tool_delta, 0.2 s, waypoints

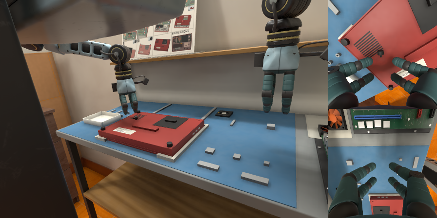R 258 146 408, 0 100 1, -57 0 -82, 26, tips 19 -21 131, 19 21 131, -19 21 131, -19 -21 131. L -156 204 656, -1 100 0, 31 0 -95, 34, tips 19 26 114, 19 -25 113, -19 -25 113, -19 25 113. Base. Camera 1073, -3 30 95, 99 11 0

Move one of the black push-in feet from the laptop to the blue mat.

R500500500500500500501t500500500i500500500m500500500r500500500 L500500500500500500563t500537518i500465519m500464519r500535518 B500500500
